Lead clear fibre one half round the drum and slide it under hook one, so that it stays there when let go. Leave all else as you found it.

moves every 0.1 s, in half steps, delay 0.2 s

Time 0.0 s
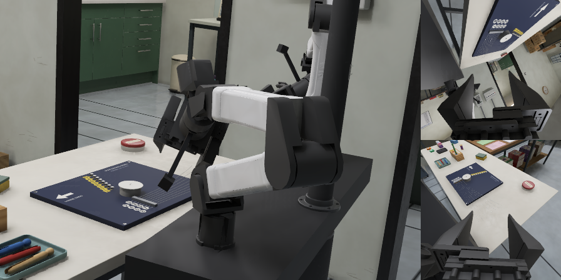C515 R538590681422555470473514595075 L492600565493552585403477506075

hold
L499496502
L499484510497502497500
L493462527494502494500
L484434558487504489500
L475408599484508486500
L464404648480510485500
L459430695475512481500
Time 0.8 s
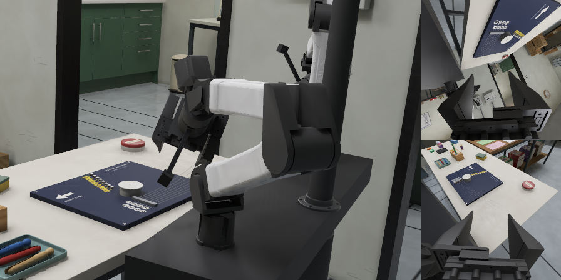C515 R538590681422555470473514595075 L492598567495556582402480507075

L460480734467512478500
L470548760463510479500
L491618761458510479500
L515678740455508483500
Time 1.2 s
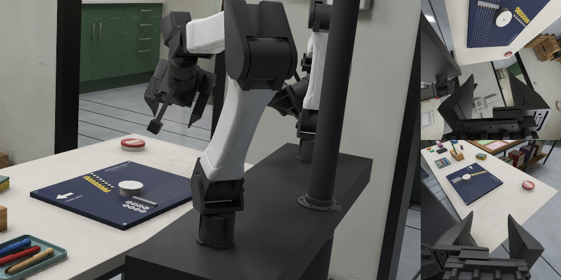C515 R538590681422555470473514595075 L485585599506566575402490517075

L534718698456506487500
L546726649457504490500
L547706598462502493500
L538658555
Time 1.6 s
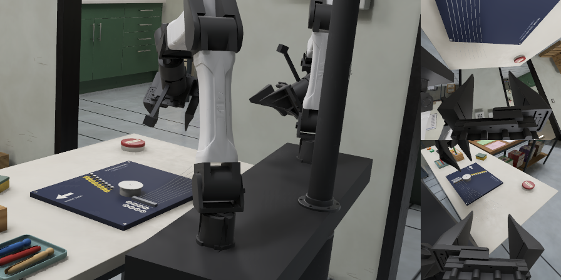C515 R538590681422555470473514595075 L485607638517576562403501525075

L523596525480496497500
L507544511
hold
hold
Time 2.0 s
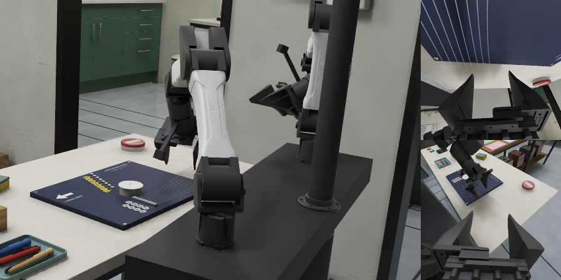C515 R538590681422555470473514595075 L491631647521583551404507527075

L505516510496498499460
L514526513494500494460
L518530523494500492460
L519534525495502490472
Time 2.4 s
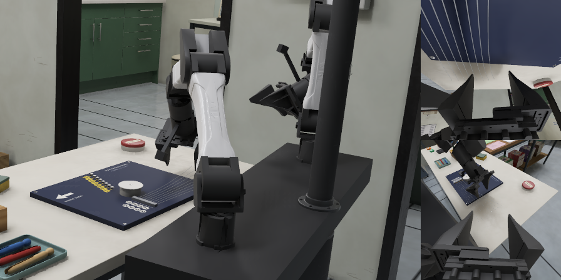C515 R538590681422555470473514595075 L492630649520583552404508526060

L520532515
L522528503
hold
L521520494494502494500
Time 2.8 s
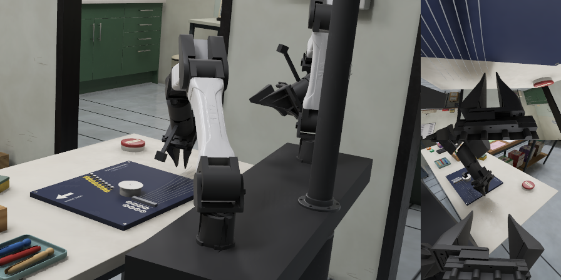C515 R538590681422555470473514595075 L491631653521582553404508526021

hold
hold
L516532495
L515544493
L515550493
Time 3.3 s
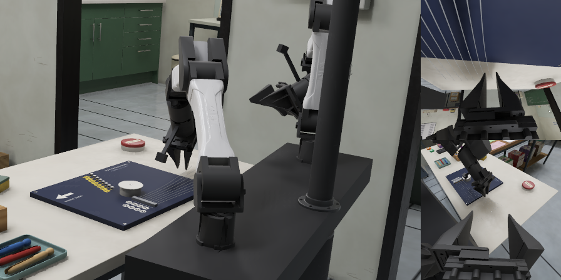C515 R538590681422555470473514595075 L492632654522582552404509526021

L516556491
L516558491
L517558489
L516552491
hold
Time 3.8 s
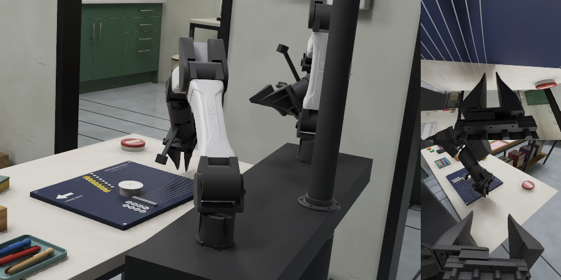C515 R538590681422555470473514595075 L492634653522583552404509526021

hold
L515540493496500494497
hold
hold
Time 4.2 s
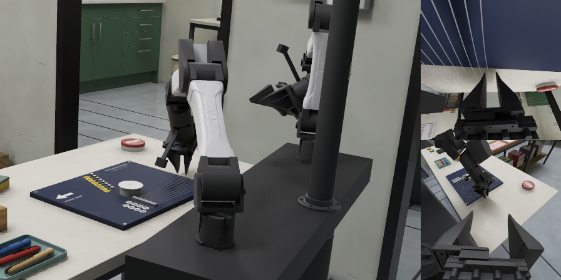C515 R538590681422555470473514595075 L492635654522582552404509526021

L517538489494500494497
L516538491
L516538491494502494497
hold
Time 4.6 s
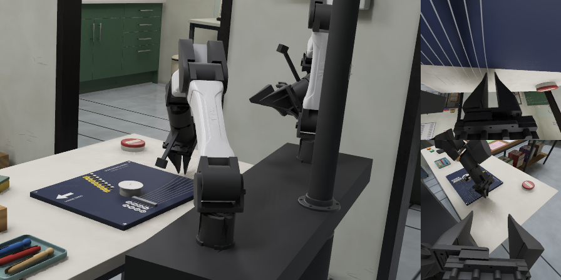C515 R538590681422555470473514595075 L492635654522582552404509526015

L514538490495502496497
hold
L514536490495502496497
hold
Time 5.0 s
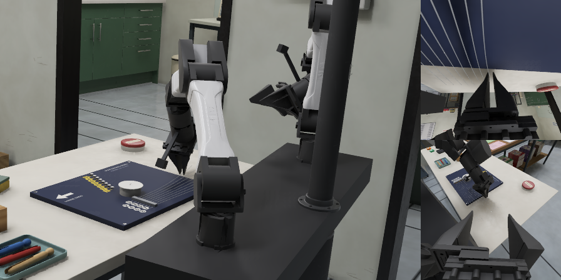C515 R538590681422555470473514595075 L492636654522582552404509526008

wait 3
L499488497499498496500
L481446506505492498500
L453424520513482500500
L426410532520470503500
L398414533524458504500
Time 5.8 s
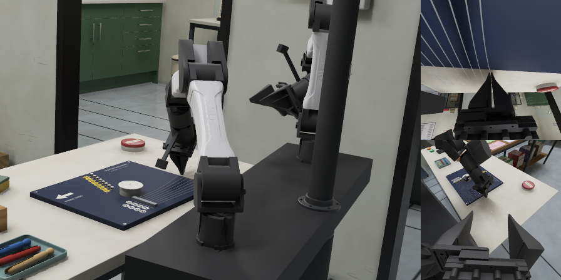C515 R538590681422555470473514595075 L492636653522582552404510525001

L376424528526448505500
L366432526529442508500
L369446519529440508500
L375458508525438508500
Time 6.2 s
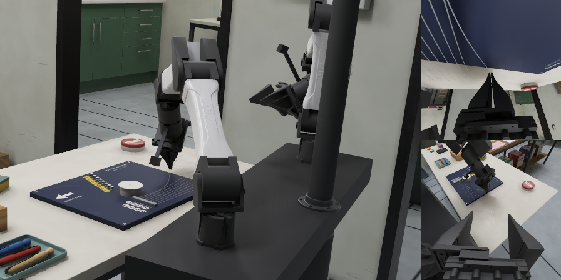C515 R538590681422555470473514595075 L478631655512579560401509508001

L381462502525438508500
L383458496524436510500
L383450490524436510500
L383442483523434512500
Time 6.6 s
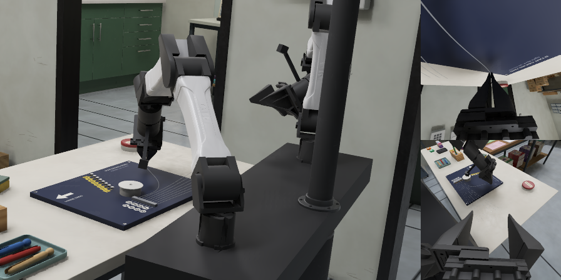C515 R538590681422555470473514595075 L463632653494576565402508482001

L383438477523434514500
L388438468520432515500
L394442458516432514500
L401446449514432513500
